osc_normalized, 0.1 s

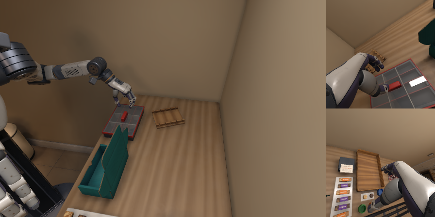R 513 90 456, 0 0 -100, 100 0 0, 96, tips 15 -12 123, 21 106 124, 4 106 125, -13 107 122, -28 104 102. L 175 536 143, 11 -7 -99, -82 -56 -5, 45, tips 15 -17 125, 24 -77 126, 7 -77 125, -10 -40 65, -21 -39 59. Base. Camera 778 139 721, -50 57 -65, 75 66 0

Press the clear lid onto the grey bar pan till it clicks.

[0.000, 0.000, 0.000, 0.000, 0.000, 0.000, -1.00, 0.000, 0.000, 0.000, 0.000, 0.000, 0.000, 0.000, 0.000, 0.000, 0.000, 0.000, 0.000, 0.000, 0.000, 0.000, 0.015, 0.007, 0.030, 0.000, 0.000, 0.000, 0.06, 0.000, 0.000, 0.000, 0.000, 0.000, 0.000, 0.000, 0.000, 0.000, 0.000, 0.000, 0.000, 0.000, 0.000, 0.000, 0.000, 0.000, 0.000]
